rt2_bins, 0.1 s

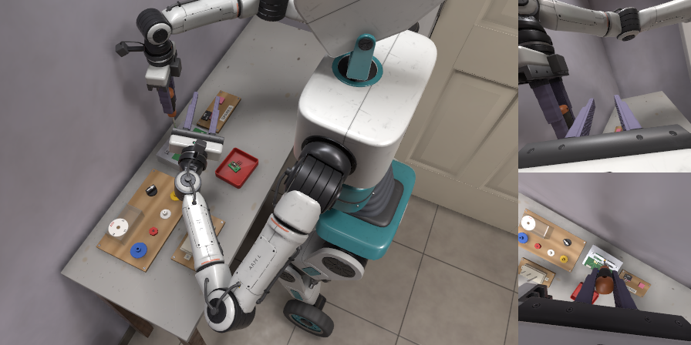R 527 83 992, 5 1 -100, 38 -92 1, 33. L 431 45 1018, 37 -93 5, -91 -37 -20, 47. Base. Camera -59 656 1887, 25 -47 -85, -88 -47 -1

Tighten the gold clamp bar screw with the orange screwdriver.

0 128 128 127 126 128 175 254 128 128 128 128 128 128 162 128 128 128
